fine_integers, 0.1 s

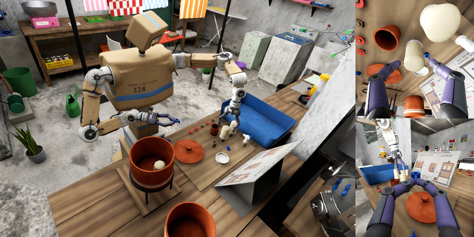R 355 18 193, 68 73 5, 73 -68 -5, 0, tips 0 -5 144, 0 9 146. L 508 325 126, 14 -22 -97, 83 56 0, 62, tips 0 40 146, 0 -39 146. Base. Camera 998 -469 907, -59 48 -65, 57 82 9
35512,1835,19260,-16908,-6812,-17446,0,0,-522,14427,0,866,14602,50824,32536,12619,13698,25662,-1838,6207,0,3966,14611,0,-3902,14640,0,0,0

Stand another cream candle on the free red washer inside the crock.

35492,1842,19263,-16888,-6787,-17449,0,0,1966,12735,0,-2744,12197,50833,32430,12281,13688,25639,-1820,6218,0,3992,14609,0,-3930,14618,10,19,2
